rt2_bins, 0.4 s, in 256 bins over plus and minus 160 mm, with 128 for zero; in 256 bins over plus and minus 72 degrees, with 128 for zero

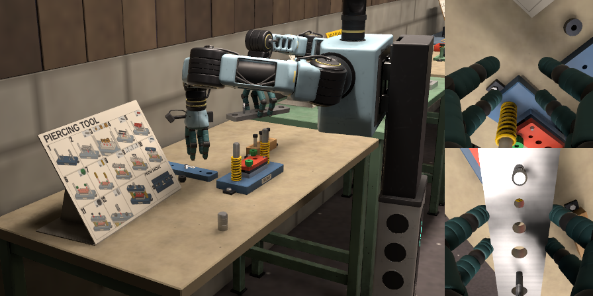R 364 -136 208, 0 0 -100, 81 -58 0, 49, tips 19 -32 130, 19 33 131, -19 33 131, -19 -32 131. L 481 78 120, 0 1 -100, 58 -82 -1, 34, tips 18 25 131, 19 -25 131, -19 -25 131, -19 25 131. Base. Camera -237 1608 665, 37 -88 -30, -92 -38 -1

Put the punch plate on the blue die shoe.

0 128 163 127 127 128 155 176 128 128 128 128 128 128 128 128 128 128 128 128 128 128 128 128 128 128 177 128 128 128 128 128 128 128 128 128 128 128 128 128 128 128
